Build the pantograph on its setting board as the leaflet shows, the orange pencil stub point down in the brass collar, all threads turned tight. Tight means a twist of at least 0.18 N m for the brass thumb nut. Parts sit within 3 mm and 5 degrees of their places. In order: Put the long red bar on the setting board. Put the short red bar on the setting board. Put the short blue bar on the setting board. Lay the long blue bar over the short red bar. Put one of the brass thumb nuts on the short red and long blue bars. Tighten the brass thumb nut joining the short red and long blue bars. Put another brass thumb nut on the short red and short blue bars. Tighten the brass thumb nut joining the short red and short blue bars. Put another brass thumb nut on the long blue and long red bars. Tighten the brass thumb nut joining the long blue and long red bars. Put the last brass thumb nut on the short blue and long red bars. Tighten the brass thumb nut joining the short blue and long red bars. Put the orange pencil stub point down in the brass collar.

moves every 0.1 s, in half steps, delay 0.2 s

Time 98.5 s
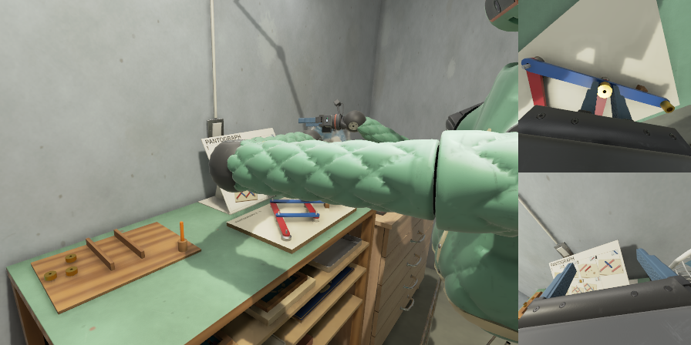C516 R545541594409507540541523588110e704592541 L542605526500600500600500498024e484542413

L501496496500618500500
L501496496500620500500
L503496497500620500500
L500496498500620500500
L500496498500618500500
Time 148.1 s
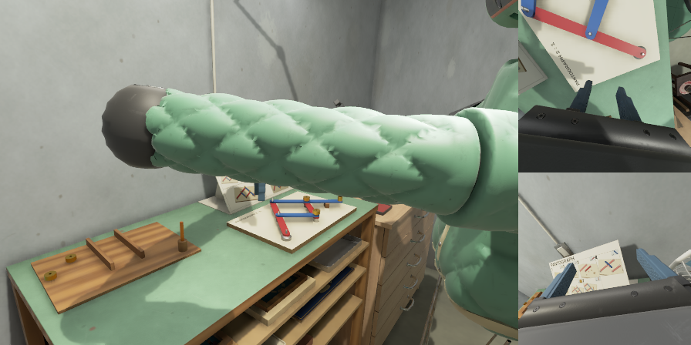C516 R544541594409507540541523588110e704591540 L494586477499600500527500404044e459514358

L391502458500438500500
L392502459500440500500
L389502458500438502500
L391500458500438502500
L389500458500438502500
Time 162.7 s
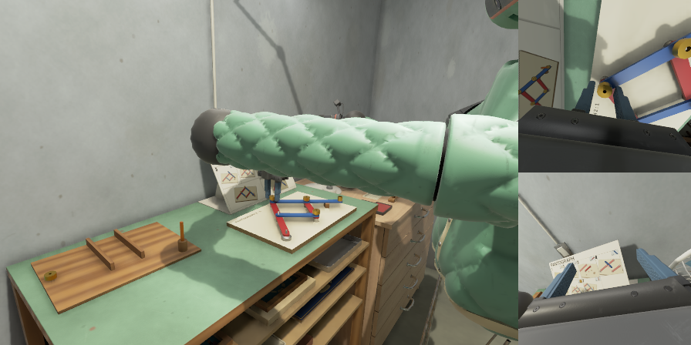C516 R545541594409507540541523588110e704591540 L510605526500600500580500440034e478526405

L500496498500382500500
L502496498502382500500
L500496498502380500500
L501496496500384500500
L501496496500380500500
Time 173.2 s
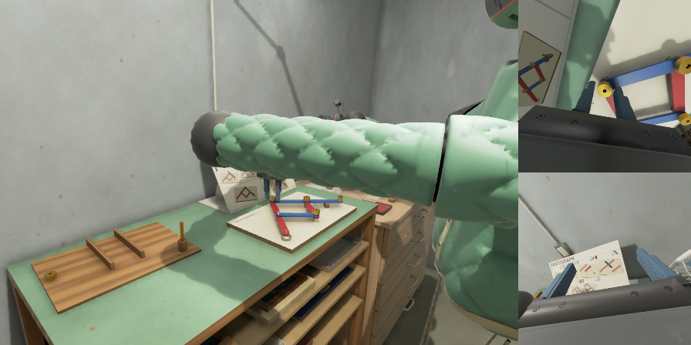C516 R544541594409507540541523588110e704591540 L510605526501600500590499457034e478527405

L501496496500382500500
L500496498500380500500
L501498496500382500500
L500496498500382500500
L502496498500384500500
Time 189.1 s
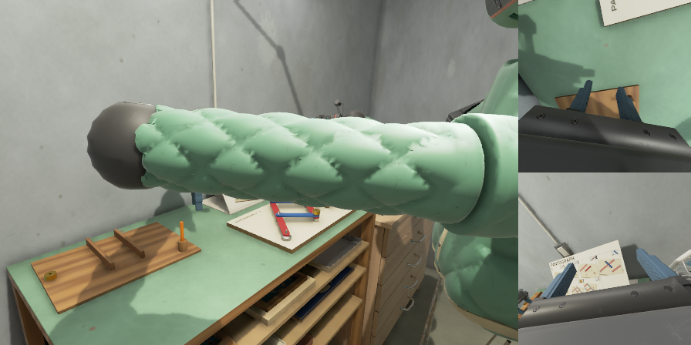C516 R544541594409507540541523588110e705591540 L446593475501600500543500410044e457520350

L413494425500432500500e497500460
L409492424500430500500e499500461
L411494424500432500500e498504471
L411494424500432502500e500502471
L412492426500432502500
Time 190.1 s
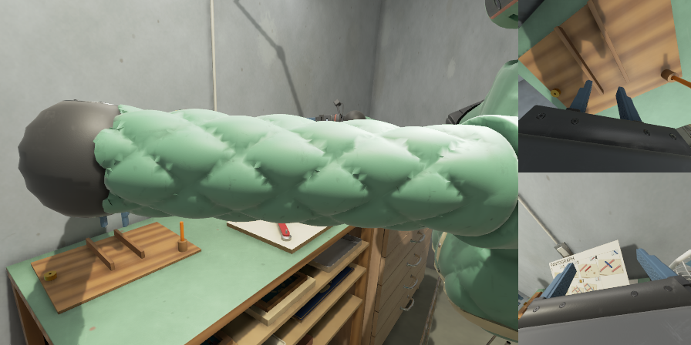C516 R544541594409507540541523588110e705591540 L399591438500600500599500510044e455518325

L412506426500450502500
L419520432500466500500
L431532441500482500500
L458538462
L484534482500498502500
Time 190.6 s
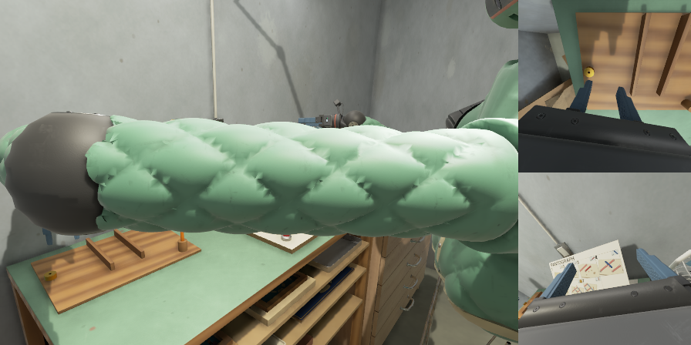C516 R544541594409507540541523588110e705591540 L376593420500600500584500555044e455521322

L501522496
L504512499e499510522
L502504498e499504524
hold
hold
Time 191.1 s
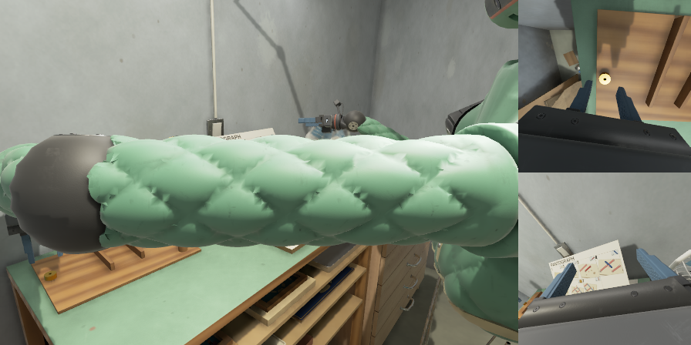C516 R544541594409507540541523588110e705591540 L371601415500600500582500558044e455525322

hold
hold
hold
L502514498
L502532498
L503548497502502500500
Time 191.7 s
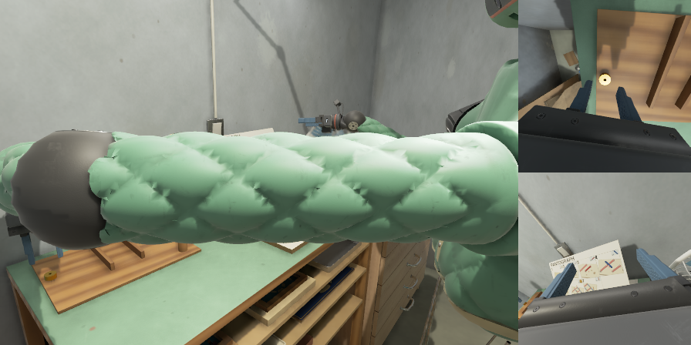C516 R544541594409507540541523588110e705591540 L371601415500600499582500558044e455524323

L501544496
L501538496
L502528498
L502514498
hold
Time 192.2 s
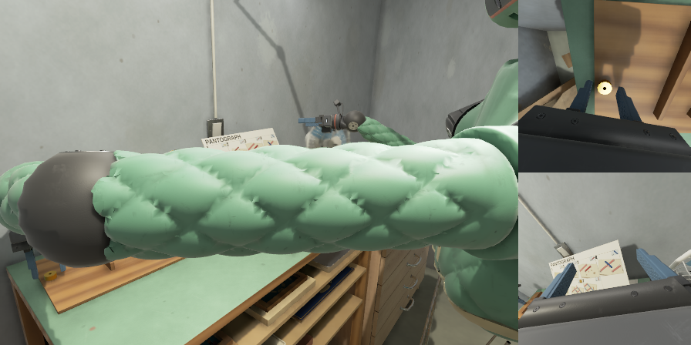C516 R544541594409507540541523588110e705591540 L371612416500600500582500557044e455530323

L501496496
L501496496500500500460
L501498496500500500460
L500498498500500500460
L501498496500500500469
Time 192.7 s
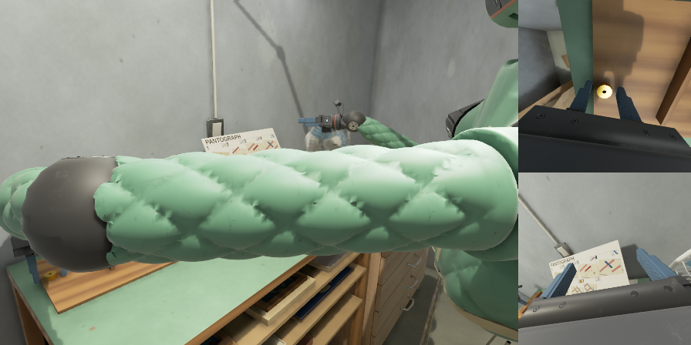C516 R544541594409507540541523588110e705591540 L371614415500600500582500557044e455531324

hold
hold
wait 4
L502472498
L504444499500498500500
L515412506500494500500
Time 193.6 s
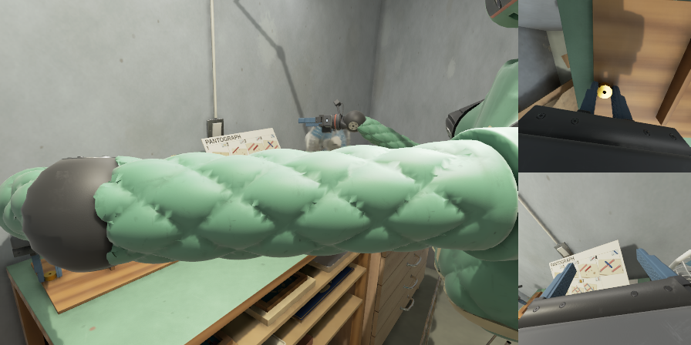C516 R544541594409507540541523588110e705591540 L371614415500600500582500557025e455531324

L530400513500490500500
L551402526500482500500
L570418537500476500500
L586440546500470500500
L593460550500468498500e502472511
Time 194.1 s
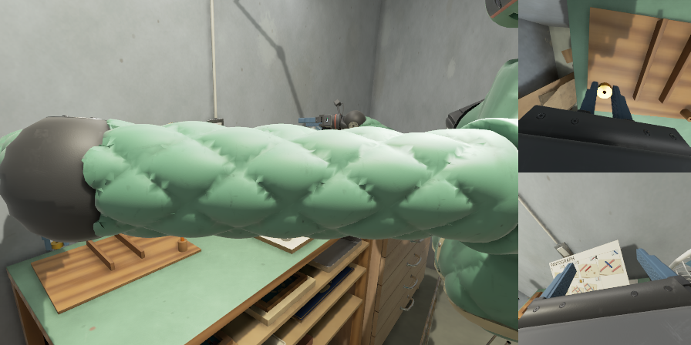C516 R545541594409507540541523588110e705591540 L378592420499600500576500565025e456521320

L602476554500466498500
L602488554500466498500
L606494557500464498500
L606496557500464498500
L604496555500466500500
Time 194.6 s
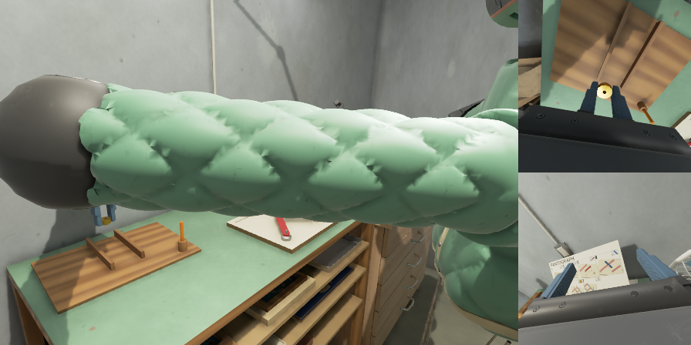C516 R544541594409507540541523588110e705591540 L403585433499600500554500584025e456513318

L602498554500466500500
L602496554500466500500e500488545
L602496554500466498500e499490547
L604496555500466498500e500490553
L604498555500466498500
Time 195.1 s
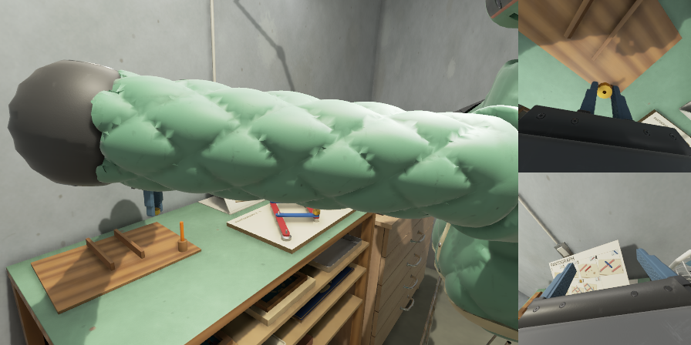C516 R544541594409507540541523588110e705591540 L429585448499600500526501597025e456509324

L602498554500466500500
L602494554500466500500
L602494554500466500500
L602496554502466500500
L602496554502466500500
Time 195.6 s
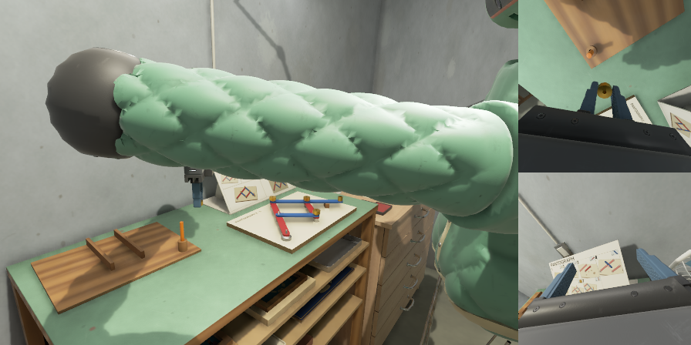C516 R544541594409507540541523588110e705591540 L455585462500600499496501600025e457506336

L604496555500466498500
L604496555500466498500e514492583
L604498555500466500500
L604500555500466500500
L601504552500468500500
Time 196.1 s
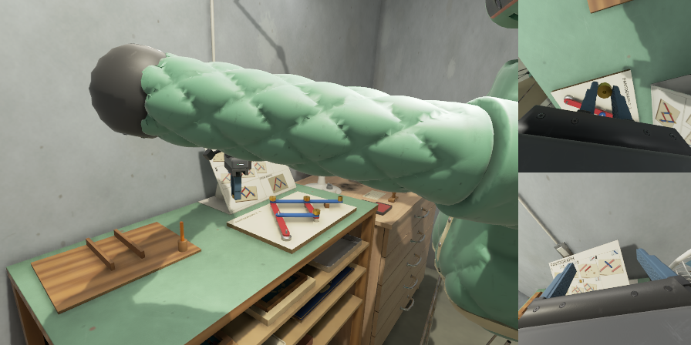C516 R544541594409507540541523588110e705591540 L482585477500600500466500594025e459503353

L601512552502470500500
L599524551502474500500
L584548544500484498500
L562564533500492498500
L533560516
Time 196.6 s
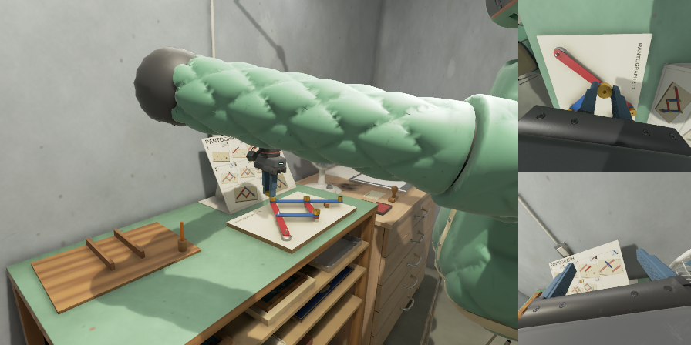C516 R545541594409507540541523588110e704591540 L507589491499600500443500582025e465502374

L514542503502498500500
L501522496
L501510496
L501502496
hold
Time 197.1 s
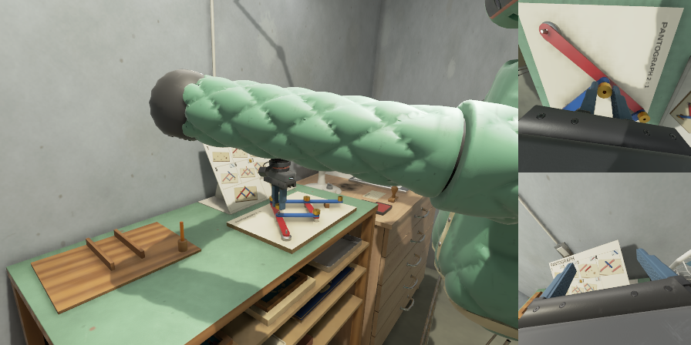C516 R544541594409507540541523588110e704591540 L513601494500600500441500580025e467509382

L500498498
hold
hold
hold
L501498496
L499502496
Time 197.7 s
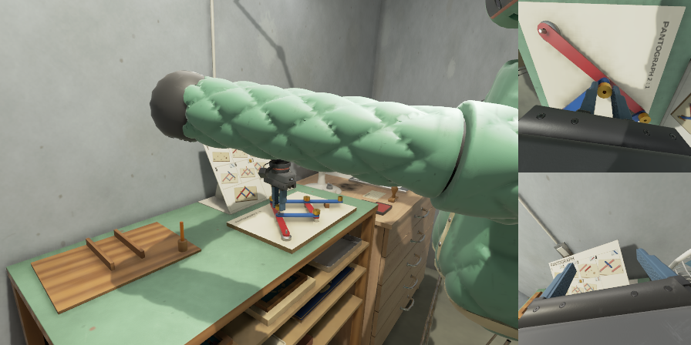C516 R544541594409507540541523588110e704591540 L513602494500600500441500580025e467509382

L499504496
L499504496
L500504498
L502506498
L500506498
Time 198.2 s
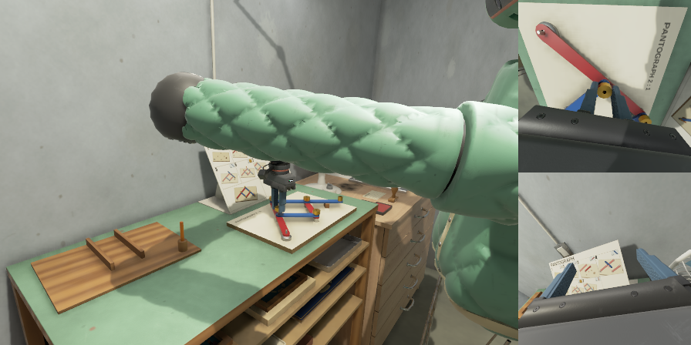C516 R544541594409507540541523588110e704591540 L513603494500600500441500580025e467510382

L501506496
hold
hold
hold
L500498498500546500500
L500498498500592500500
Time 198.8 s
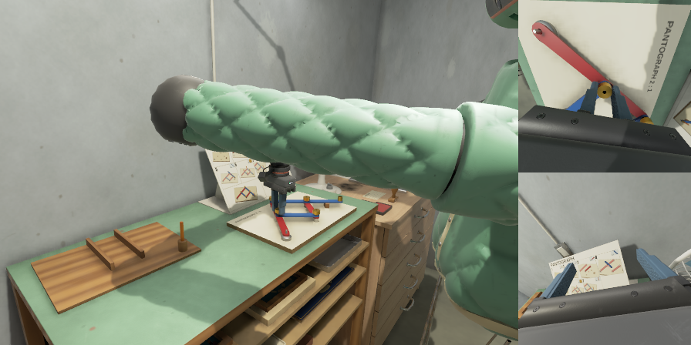C516 R545541594409507540541523588110e704591540 L513605494500600500441500580025e466511382

L501498496500618500500
L501498496500618500500
L501498496500616500500e502514509
L501498496500616500500
L501498496500620500500
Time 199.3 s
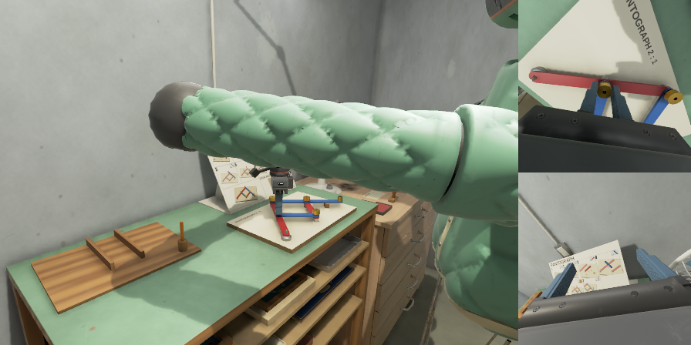C516 R544541594409507540541523588110e704591540 L513605494500600500499500600025e466514382

L501498496500616500500
L501498496500618500500
L501498496500618500500e502514509
L501498494500618500500
L499498494500618500500
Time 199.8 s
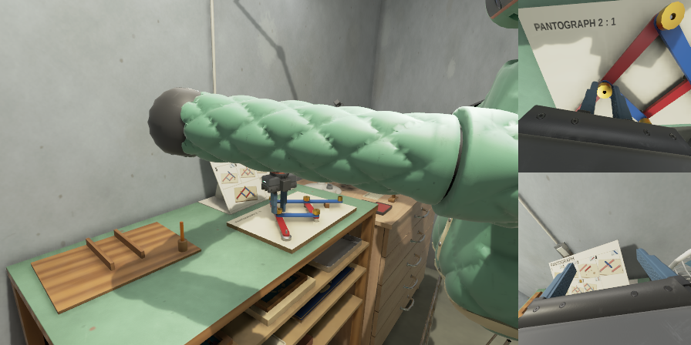C516 R545541594409507540541523588110e704591540 L513605494500600500590500543025e465516381

L499498494500618500500
L499498496500616500500e505510513
L499498496500618500500
L499498496500616502500
L499498496500616502500
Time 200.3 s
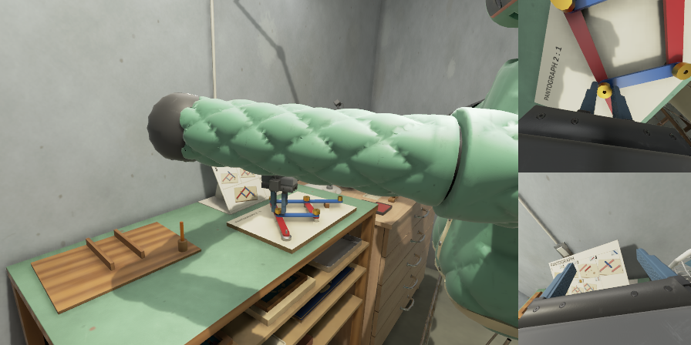C516 R545541594409507540541523588110e704591540 L513605494500600500583500444025e465518381

L499498496500618502500
L497498495500618500500
L497498495500618500500e505506513
L499498496500616502500
L498498498500618502500
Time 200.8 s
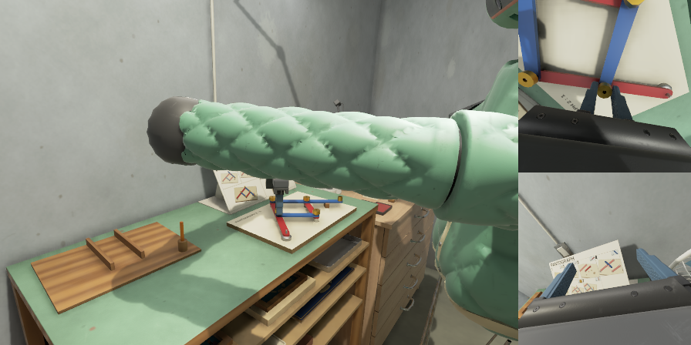C516 R544541594409507540541523588110e704591540 L513605494501600500494500400025e465520380

L498498498500616502500
L498498498500616500500
L498498498500616500500
L498498498502610500500e503504507
L498498498502572502500
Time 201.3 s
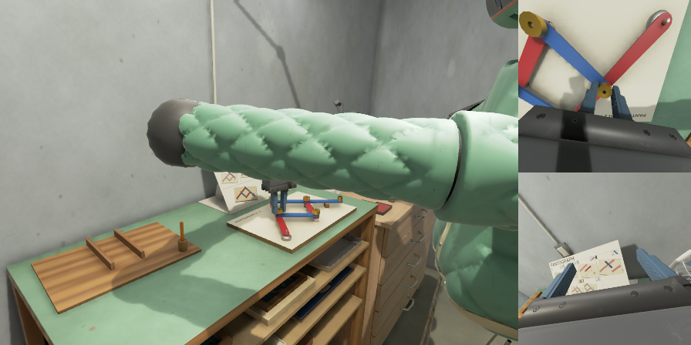C516 R544541594409507540541523588110e704591540 L513605494500600500411500454025e465521380

L498498498500530502500
hold
hold
L501496496500500500500
hold
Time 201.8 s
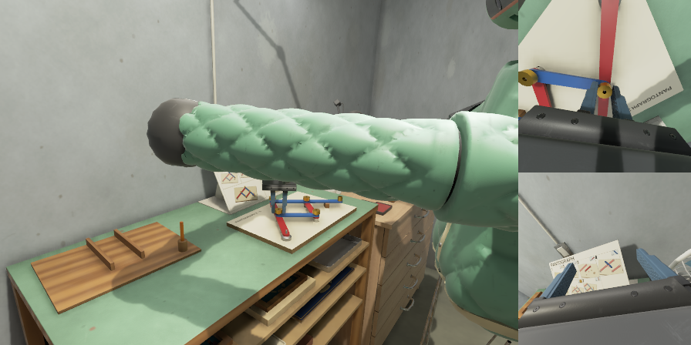C516 R545541594409507540541523588110e704591541 L513605494500600500400500506025e465520380

hold
hold
L501496496500500500500
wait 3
L501496496500492500510
L500498498500458500500
L500498498500422500500
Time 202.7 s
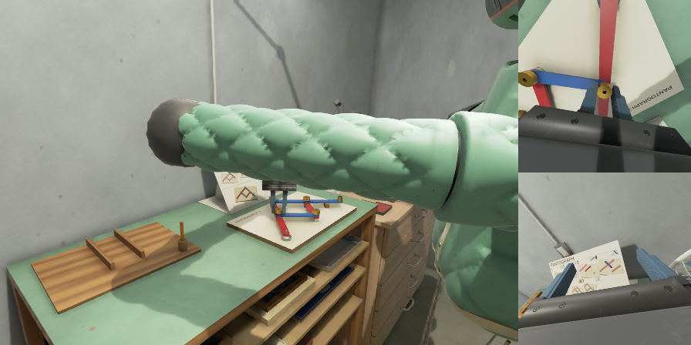C516 R544541594409507540541523588110e704591541 L513605494500600500400500507025e465520380

L500498498500398500500
L500498498500388500500
L502498498500384500500e507498516
L502498498500384502500
L502496498500384502500
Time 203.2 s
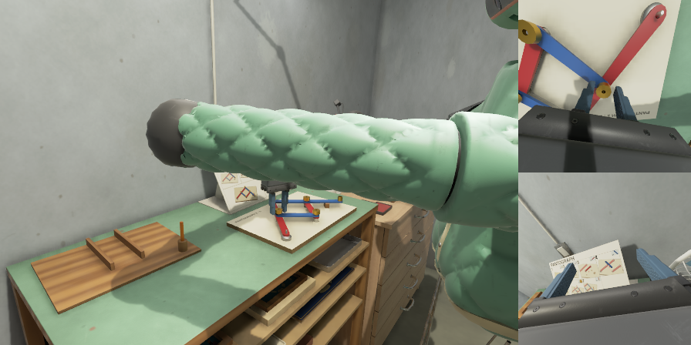C516 R544541594409507540541523588110e704591541 L513605494500600500417500444035e465520380

L501496496500382500500
L501496496502382500500
L501496496502380500500
L503496497500382500500e504496509
L502496498500382500500
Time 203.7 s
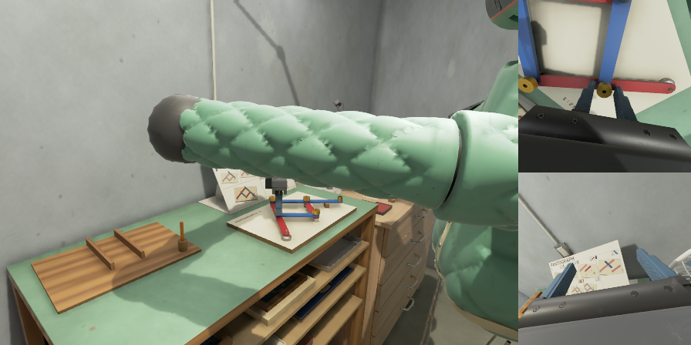C516 R545541594409507540541523588110e704591541 L513605494500600500506500400035e465519381

L502496498500384500500
L500498498500382500500
L499498496500380500500
L501498496500384500500
L503496497500382500500
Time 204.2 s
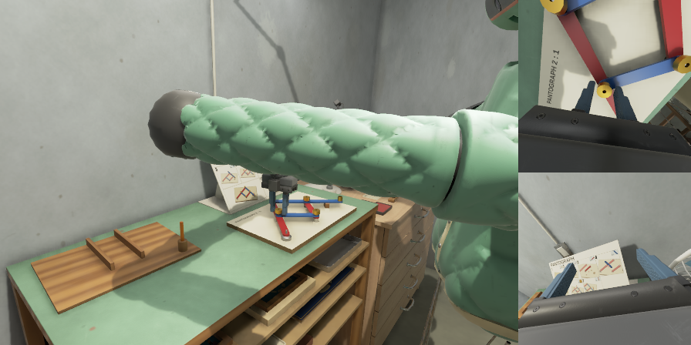C516 R545541594409507540541523588110e704592541 L513605494500600499589499455035e466517381

L502496498500380500500e507494516
L502496498500384502500
L500498498500382502500
L501498496500384500500
L500496498502380500500
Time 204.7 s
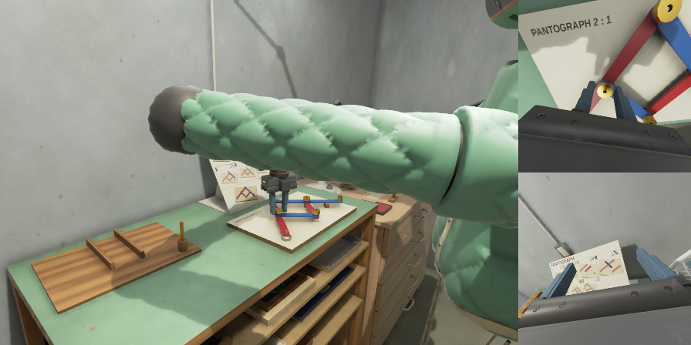C516 R544541594409507540541523588110e704591540 L513605494500600500584500555035e466514382

L500496498500382500500e506494512
L501496496500384500465
L501496496500440500500
L503498497500528500500
L501498496500594500500
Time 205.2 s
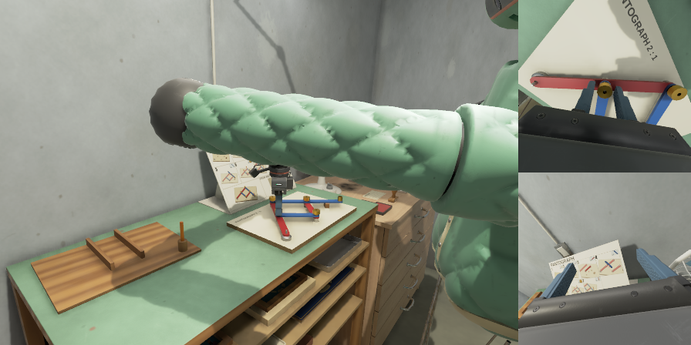C516 R544541594409507540541523588110e704591540 L513605494500600500496500600035e466512382

L501498496500616500500
L501498496500620500500e502516509
L501498496500620500500
L501498496500620500500
L501498496500618500500
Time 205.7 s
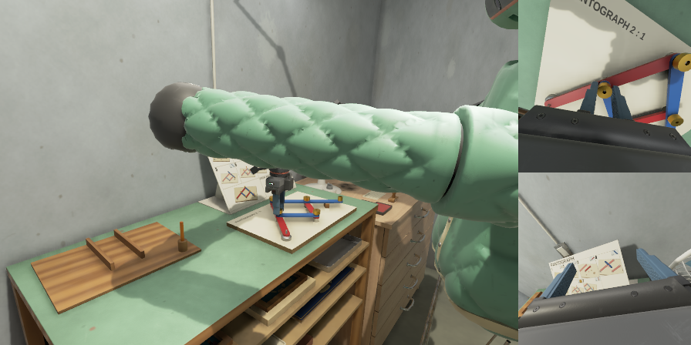C516 R544541594409507540541523588110e704591540 L513605494500600500556500583025e466514382

L501498496500618500500
L501498496500618500500e502514509
L501498496500618500500
L501498496500620500500
L499498496500620500500
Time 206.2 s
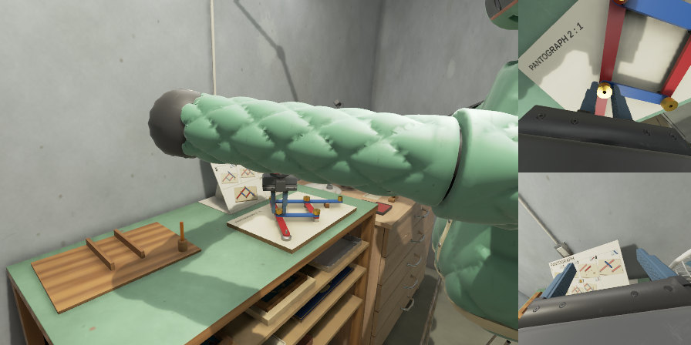C516 R544541594409507540541523588110e704591541 L513605494500600500600500493025e466516381

L499498496500618500500
L499498496500618500500e503506507
L499498496500620500500
L499498496500618500500
L499498496500618500500
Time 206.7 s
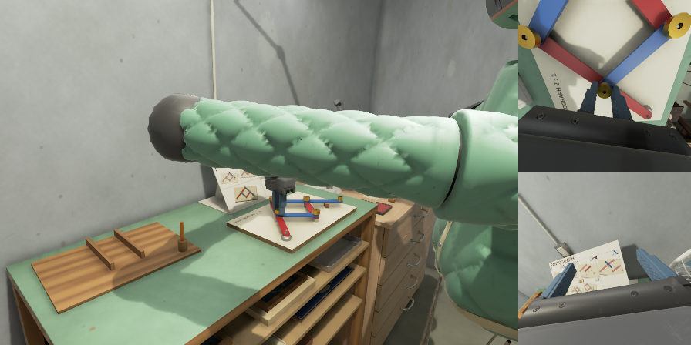C516 R545541594409507540541523588110e704591541 L513605494500600500543500410025e465518381

L498498498500618500500
L498498498500620502500
L498498498500616502500e504508511
L498498498500620500500
L500498498500620500500
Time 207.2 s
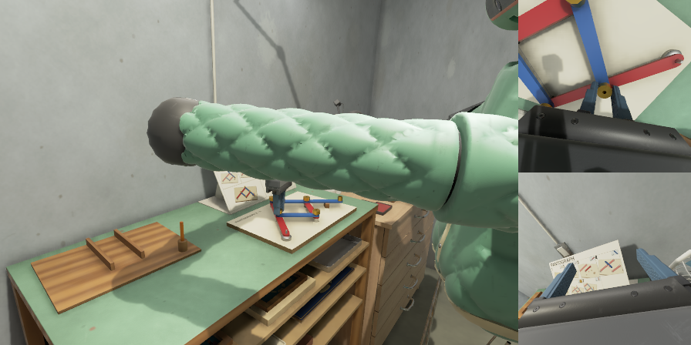C516 R544541594409507540541523588110e704592541 L513605494500600500445500417025e465520381

L500498498500620500500
L500498498500592500500e505504513
L500498498500544500500
hold
hold
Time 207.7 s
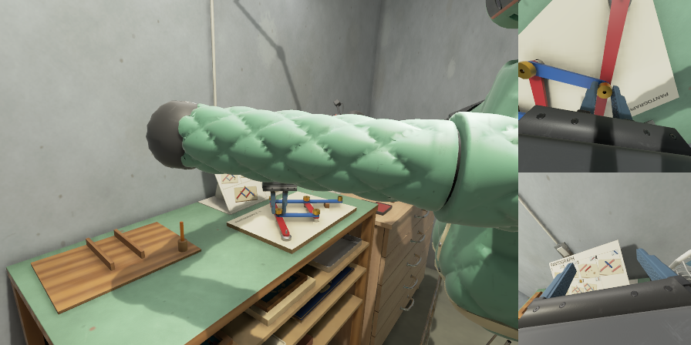C516 R544541594409507540541523588110e704591540 L513605494500600500400500500025e465521380

L500498498500492500510
L500498498500454500509
L500498498500412500500
L501498496500386500500
L503496497500382502500
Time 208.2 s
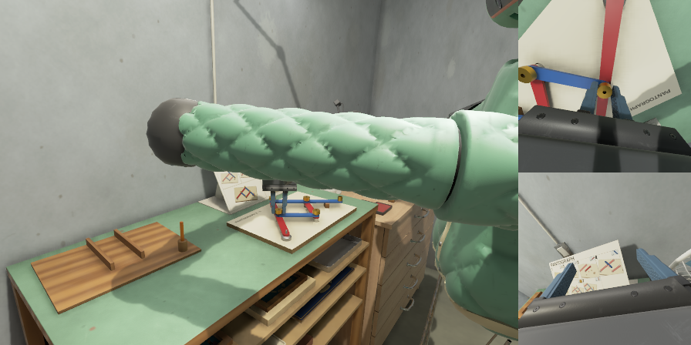C516 R544541594409507540541523588110e704591540 L513605494500600500400500493033e465520380

L503496497500382500500e507498516
L502496498500380500500
L500496498500380500500
L501496496500382500500
L501498496500382500500
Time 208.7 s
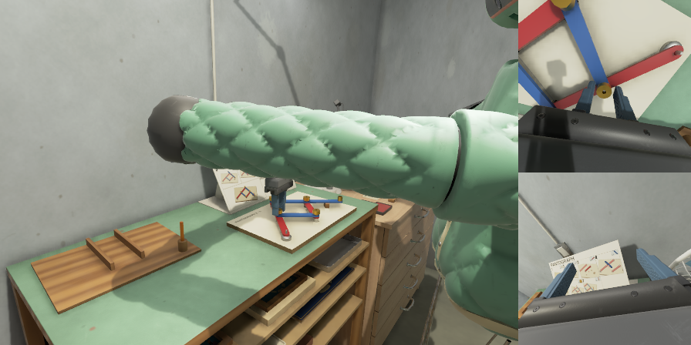C516 R545541594409507540541523588110e704591540 L513605494500600500454500411034e465519381

L501498496500382500500
L502496498500384500500e504498509
L502496498500382500500
L502496498500384502500
L500498498500384502500
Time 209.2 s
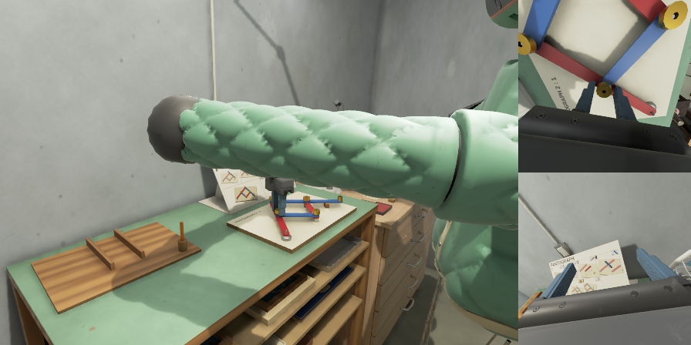C516 R544541594409507540541523588110e704591540 L513605494501600499554499416034e465518381

L501498496502382500500
L499498496502382500500e503500507
L501496496500384500500
L502496498500382500500
L502498498500382500500e506494512
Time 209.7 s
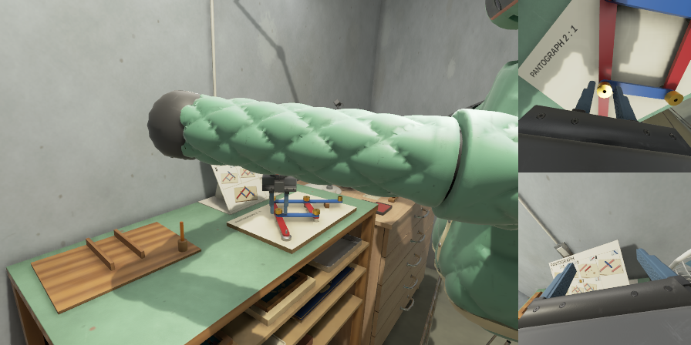C516 R544541594409507540541523588110e704591541 L513606494500600500600500503034e465517381

L500496498500384500500
L500496498500382500500
L501496496500382500500
L501496496500380500500
L501496496500396500466
